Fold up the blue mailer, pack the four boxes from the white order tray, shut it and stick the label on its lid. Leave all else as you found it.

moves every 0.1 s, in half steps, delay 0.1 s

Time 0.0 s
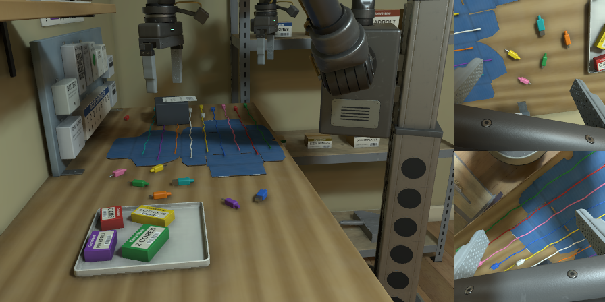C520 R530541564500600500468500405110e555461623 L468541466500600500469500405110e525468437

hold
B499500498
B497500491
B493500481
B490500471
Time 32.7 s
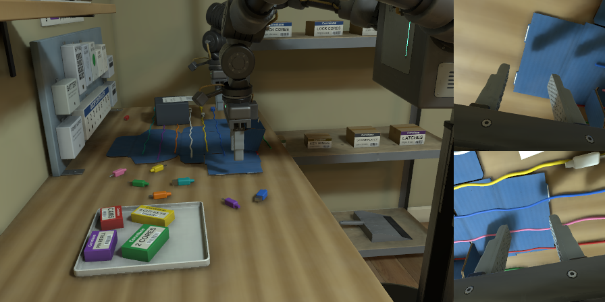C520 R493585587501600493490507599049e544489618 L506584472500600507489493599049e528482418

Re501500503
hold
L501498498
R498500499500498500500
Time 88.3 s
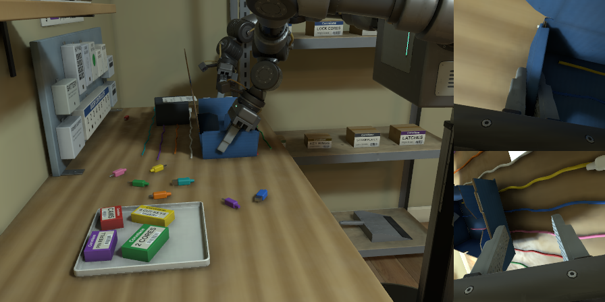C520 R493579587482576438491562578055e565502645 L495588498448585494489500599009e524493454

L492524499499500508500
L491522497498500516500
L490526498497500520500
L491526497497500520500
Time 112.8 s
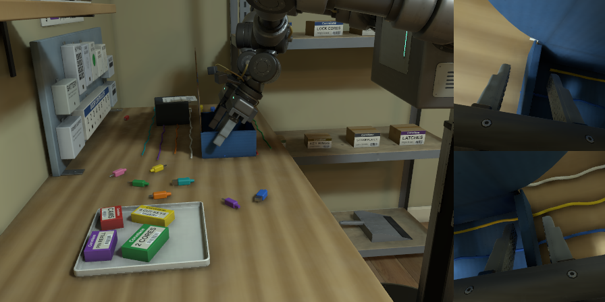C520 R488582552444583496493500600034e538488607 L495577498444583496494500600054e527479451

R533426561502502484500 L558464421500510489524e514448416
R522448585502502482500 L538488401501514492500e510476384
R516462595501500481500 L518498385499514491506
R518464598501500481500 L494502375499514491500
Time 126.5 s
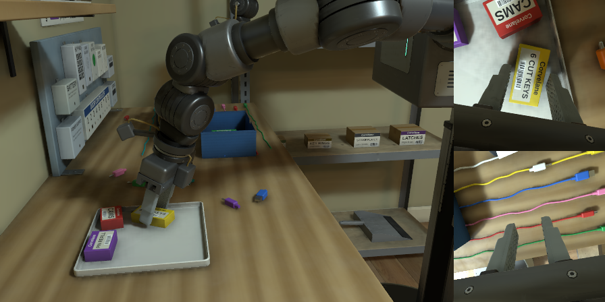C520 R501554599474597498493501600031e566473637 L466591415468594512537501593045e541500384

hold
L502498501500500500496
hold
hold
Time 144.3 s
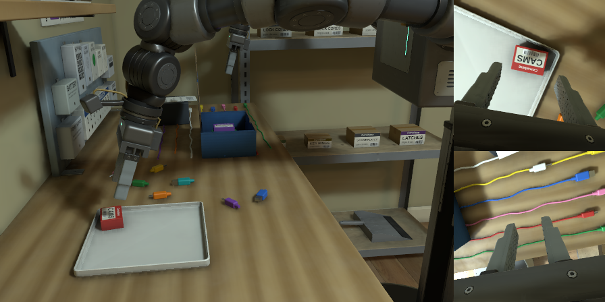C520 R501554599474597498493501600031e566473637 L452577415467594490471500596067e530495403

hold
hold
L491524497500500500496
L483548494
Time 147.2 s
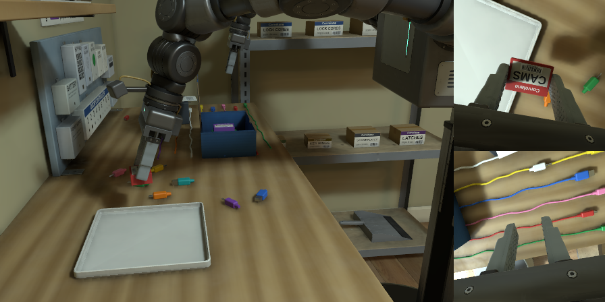C520 R502554599474597498493501600031e566473637 L462573428466594490474501597051e532490401

L597488608501508498500e497476520
L597488608501508498500e491474537
L597488608501508498500e488460555
L597488608501508498500e487454570
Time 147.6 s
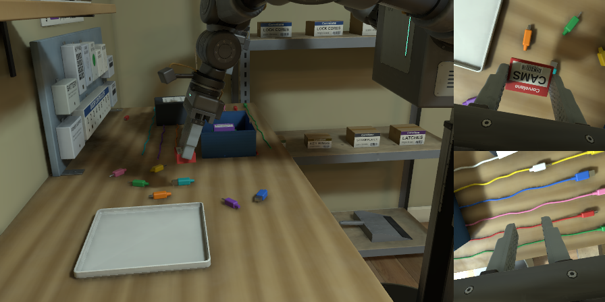C520 R501554599474597498493501600031e566473637 L481571449466594492479501598051e532485405

L597488609501508498500e490444588
L591488612501508498500e490448603
L573490622500508500500
L550492631500508500500
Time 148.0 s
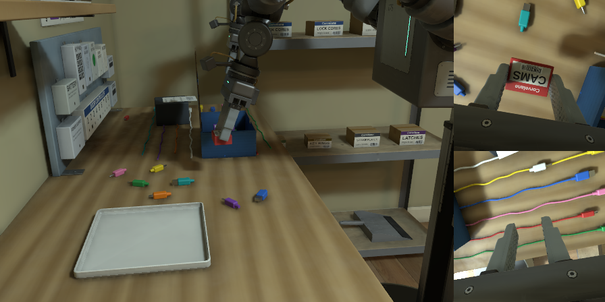C520 R501554599474597498493501600031e566473637 L501568472466594494485500599051e529474426

L518496638501508498500
L490498639501506498500
L472504637500506500500e502514624
L467510626502506501500e508520620
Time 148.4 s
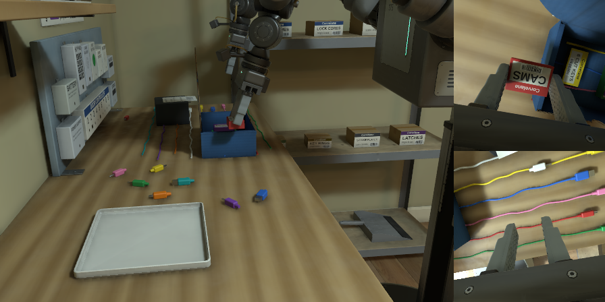C520 R501554599474597498493501600031e566473637 L504567496466594495489501599051e528474445

L470536589
L473560545
L477576511
L480572497
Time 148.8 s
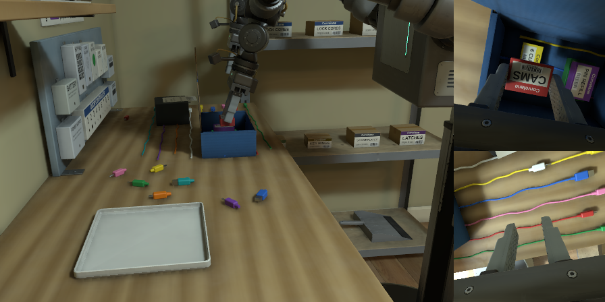C520 R501554599474597498493501600031e566473637 L498575515466594497492501600051e528484464

L491556497e489550502
L498534499499500502511e493534502
L502516501
hold
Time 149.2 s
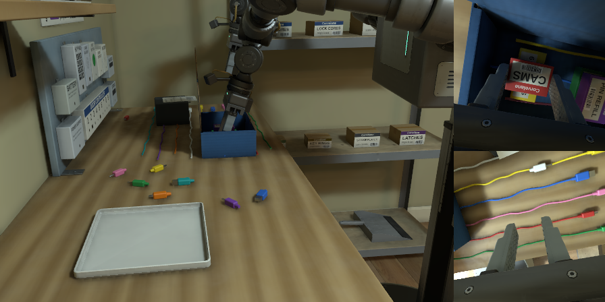C520 R501554599474597498493501600031e566473637 L497585515466594497492500600055e526491464

hold
hold
hold
hold
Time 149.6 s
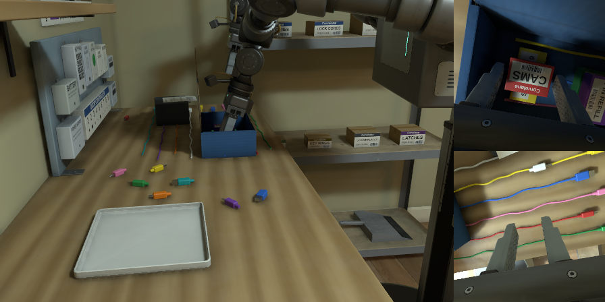C520 R501554599474597498493501600031e566473637 L497586515466594497492500600062e526491464

hold
L501500498
L501498496
hold
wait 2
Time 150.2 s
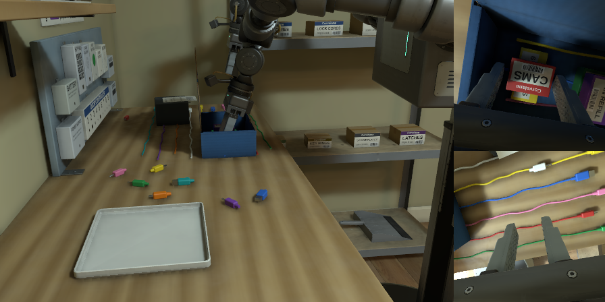C520 R501554599474597498493501600031e566473637 L497586514466594497492500600062e526491464

R487490476503476497497 L506464502
R474482454506450496500 L513428500500502500495
R467476437508434495500 L522400493499514497500
R467476437508434495500 L531404479496528494482e519414460
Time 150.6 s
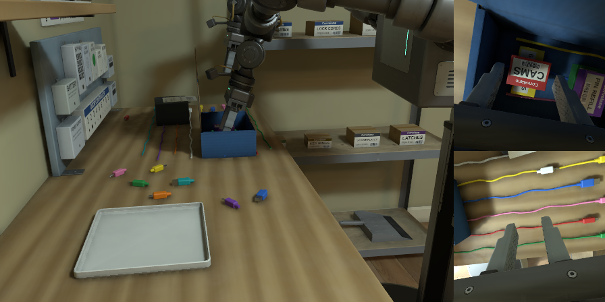C520 R499553595477597496478499598028e563472634 L498579515465594497492500600062e527486463

R467476437508434495500e459470432 L539422463493552491500e516418438
R468478442508434495497 L540448449488570487489e512438419
R468478442508434495500 L530462441486582484500e509458412
R466478441508434495500 L513462441487586483493e512464415
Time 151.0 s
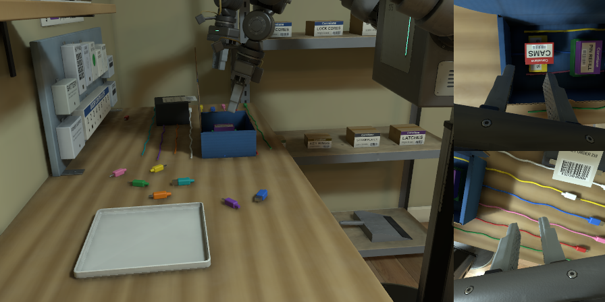C520 R493548583484598492438496578025e555466622 L505564508470595502523505597033e530471452

R466476441509434493500 L485452448487588483500
R467476443509434493497 L461444456487586483497
R467478443508434495500e465494404 L437434462486586484500
R467478443508434495500e468498401 L421430465488584485497
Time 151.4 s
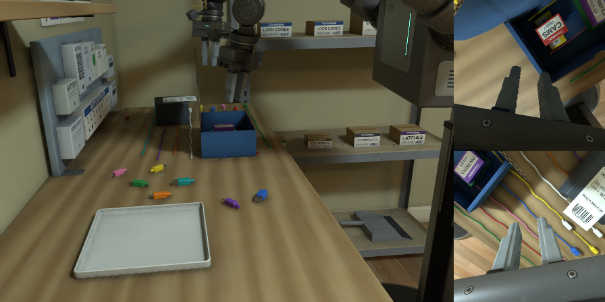C520 R485543571493599493408496538022e546462600 L502553497486599507578507562023e533463438

R467480443506434494500 L412426466488584485500
R470478449506438494500 L419432466488578487500
R481486465505458498500 L446454478492554493500
R493492485503482499500 L479480493497524497500
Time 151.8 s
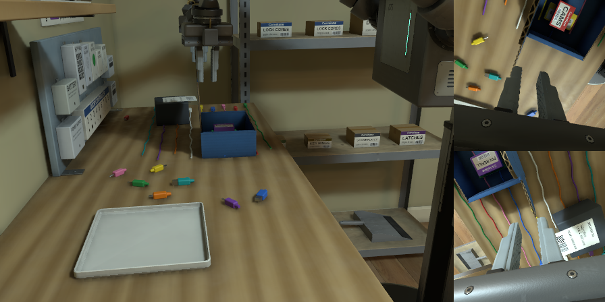C520 R479539561499600495400499500022e542462584 L487541491498600504598502518020e536458446

hold
R501500503500500500500
hold
hold
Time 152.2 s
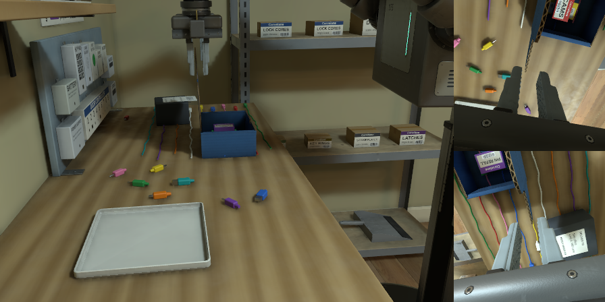C520 R478538559500600496400500492022e541462579 L484538490499600503600500508020e537458450

hold
L500500500
L500500500
hold
hold
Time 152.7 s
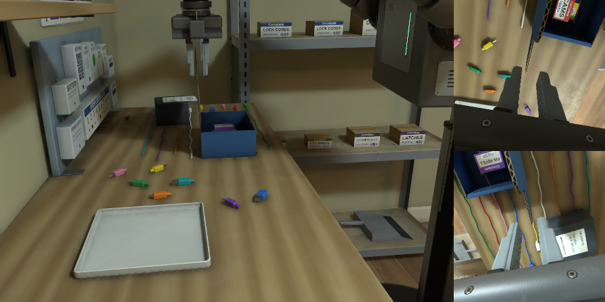C520 R478539559500600496400500492022e541462579 L484539490499600503600500508020e537458450

R501526498500504500497 L500526500
R503554497500506500500e485536524 L500552500499498502497
R503572499500508500500e480548531 L499572502
R500566500499508502493 L497566503502498501493
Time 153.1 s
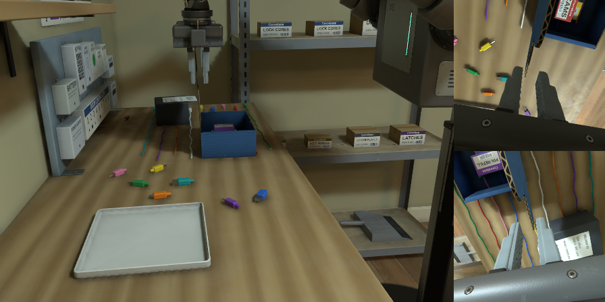C520 R479545559500600496400500495019e540465581 L484545490499600503600501509017e535460449

R502544501 L499544504
R503516497500502500496 L502516501500500500496
R503498497500500500500
R503498499500500500497 L503498499500500500497
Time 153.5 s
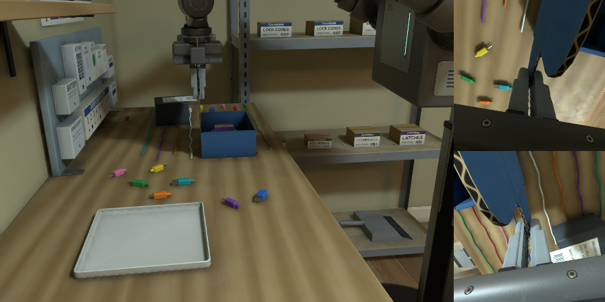C520 R479552559499600496400499498005e537470585 L484552491499600503600501509005e532465448

hold
R501500503500504500500 L500500500500494500500
R511500500499530502500 L510500502501470503500
R522502499499558504500 L521500506501442504500
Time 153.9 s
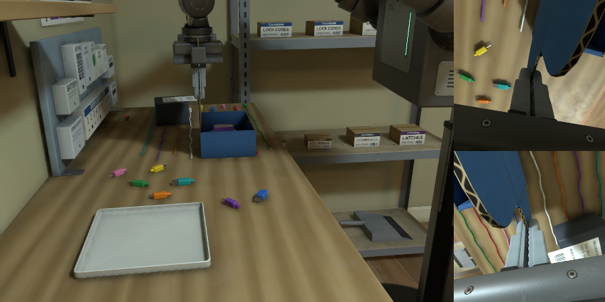C520 R480552559499600496400499504002e538470586 L485552491498600503599501516002e532465447

R529502496499574504504 L528500510501424504504
R528502493497578501500 L528500512503420503500
R526502488497578501500e506502525 L524502515504418501500
R524502485496580501500e507496517 L521502518504418501500
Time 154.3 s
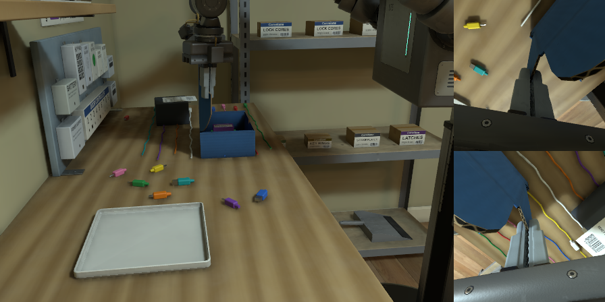C520 R485552557495600497415497552002e539471594 L490552493494600502578503563002e531467443

R524502481496580501500e504498512 L520502522503418503500e497508508
R520502480496578501500e502498505 L517502523503420503500e499506515
R517504476496578501500e501496496 L514502526503420503500e503496522
R513504475495578502500e498500493 L511502527506420502500e501500526
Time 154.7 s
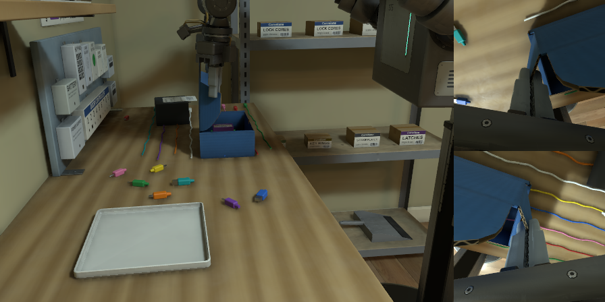C520 R489553554492600498453498588002e540470595 L493553497491600500533503594002e531468446

R511504474495580502500e498498489 L507502528506420502500e504498531
R509504476494574504500e498496487 L505504527505424504500e504498529
R514510484493550512500e506496513 L510510519503450516500e503494514
R521518495495522526500 L520516509501478528500
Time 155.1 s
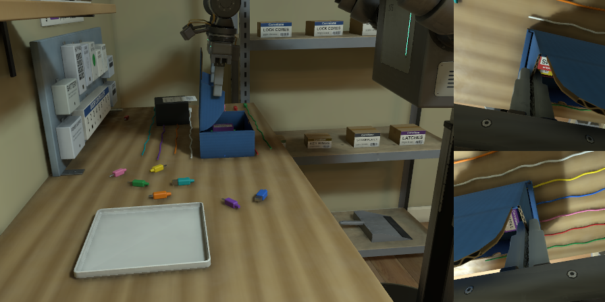C520 R491553550488599500496500600002e540470593 L495553502489599498489500599002e531468450

R527522501494504534500 L526522503500496536500
R527524501493498536500 L526524503500500536500
R525526503492496535500e508528554 L525524503500502534500
R523526502492496535500e505534546 L523526502500504536500
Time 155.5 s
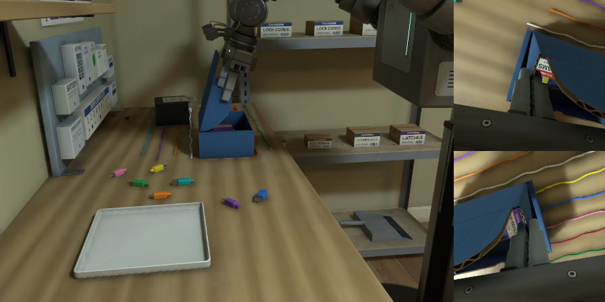C520 R496557549462592496499503600002e543472605 L500557503462593498485496599002e532466450

R522528504494496534500 L523528500500506536500
R522528504495494532500 L522526499499506533500e511496553
R514518503497496520500 L515518499499504521500
R506508500 L506508500499502508500
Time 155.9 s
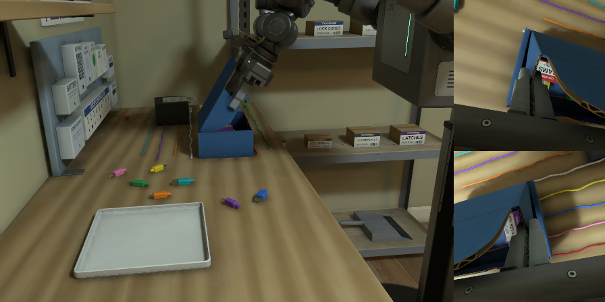C520 R500562550443582493495506600002e542477609 L504562503443582498489495599002e534466459

hold
R501502498
hold
L498502499500500500520
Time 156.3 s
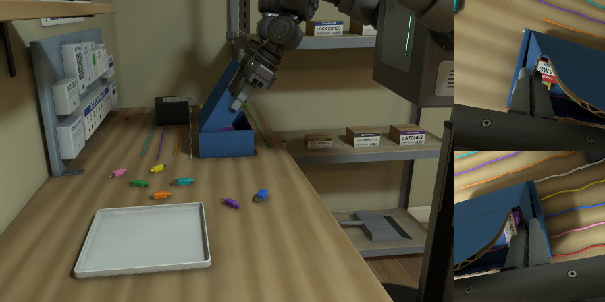C520 R500562550443582493496505600002e542477609 L504562503442582498489495599002e534466460

hold
hold
L500500500
hold
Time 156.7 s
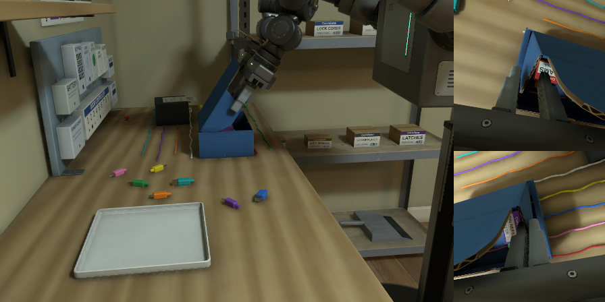C520 R500562550443582493496505600002e542477609 L504562503442582498489495599022e534466460

hold
L508484495511504500500
L526456486529506498500
L532440476547504494500
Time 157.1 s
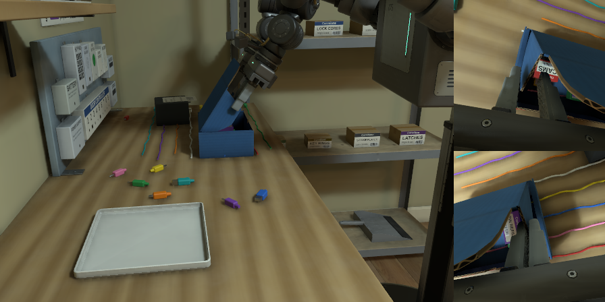C520 R500562550443582493495506600002e542477609 L505560502443582502491491599022e534465458

L524448468560496488500
L513462464566488483500
L507470464566484481500e515554306
L505470470567484480500e529568319
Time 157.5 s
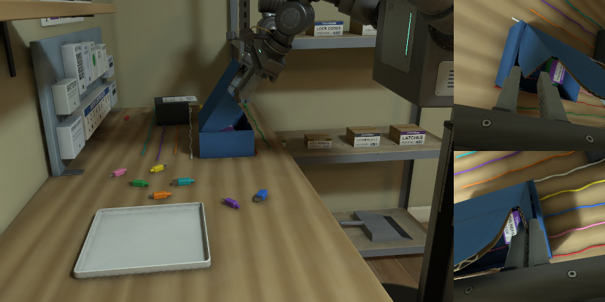C520 R500562550443582493496505600002e542477609 L510550496449579532485454588022e533465426

L504472476566486477500
L504474484563488472500
L501480492561492467500
L498482499560496464500
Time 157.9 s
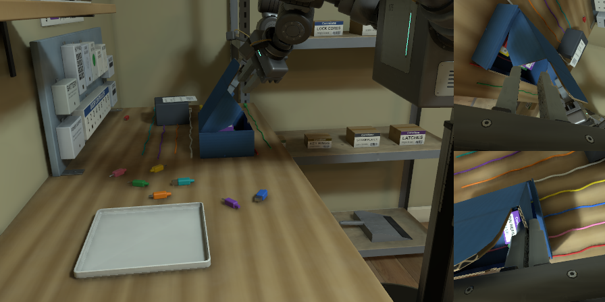C520 R500562550443582493496505600002e542477609 L510545492457568560467427559022e540480393

L494484504560498462500
L495486509559500460500
L493488512557502459500e524578462
L495488515556504457500e517572476
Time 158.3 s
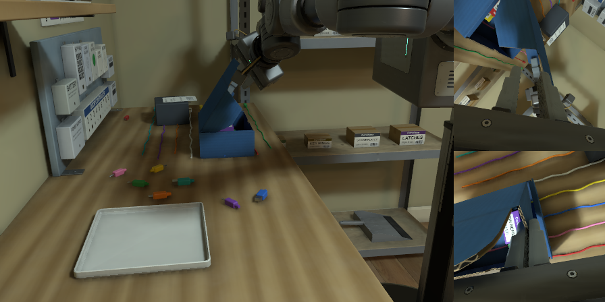C520 R500562550443582493496505600002e542477609 L510542493472549583445421527022e547498377

L493488514556504457500e511572487
L493488512556504457500e510574491
L491486512555502458500e506578500
L493490508544502467500e502562505
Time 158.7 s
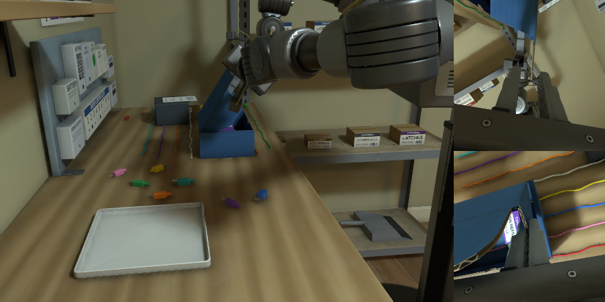C520 R500562550443582493495505600002e542477609 L508539495485517597421438499022e550516373

L496496505526502482500
hold
hold
hold
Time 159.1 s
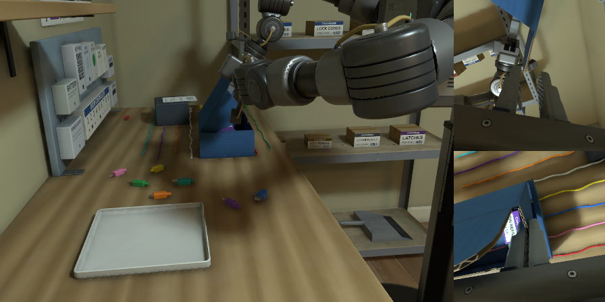C520 R500562550443582493495505600002e542477609 L507539496487507599416446493022e550520374

hold
hold
L501500503
L501498504
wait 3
